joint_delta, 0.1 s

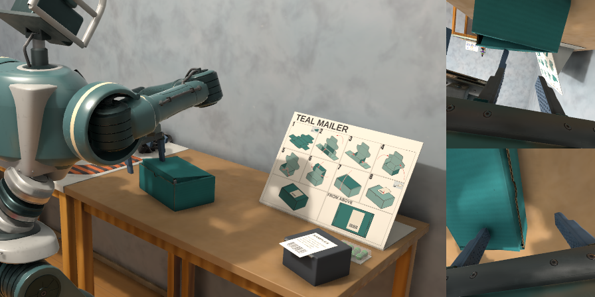R joints 98 0 -107 91 -90 75 9, 417 71 101, 14 -3 -99, -98 15 -14, 106. L joints 53 42 -55 72 136 -73 93, 515 129 140, -9 -96 -27, 100 -9 1, 51. Torso joints 317. Base. Camera -687 -1159 684, 73 61 -31, 65 -76 4

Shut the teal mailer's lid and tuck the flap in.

R483492486492487489518500 L607480431517379488598492 B500500500
